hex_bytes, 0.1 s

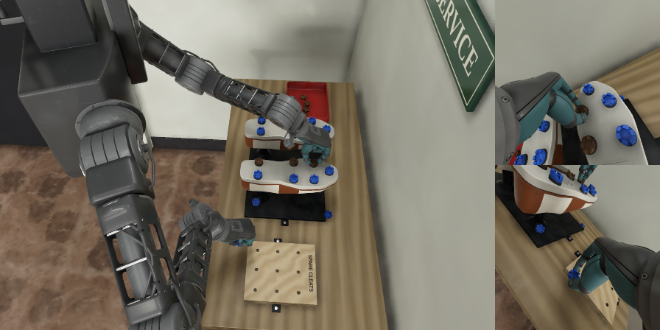R -29 1042 536, 2 100 0, 95 -2 31, 10, tips 18 28 124, 19 62 126, 6 45 63, -10 43 56. L 193 938 753, -1 100 0, -100 -1 -10, 10, tips 18 -29 124, 16 -63 125, 7 -44 63, -10 -43 56. Base. Camera 1107, -1 79 62, 100 1 0

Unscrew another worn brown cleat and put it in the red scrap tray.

8118AF78B81D80B717FFF80080080080080080080080080080080080080A8087F57EF7FF715FFF7F28037FD8008008008007F47F4800800800800800800
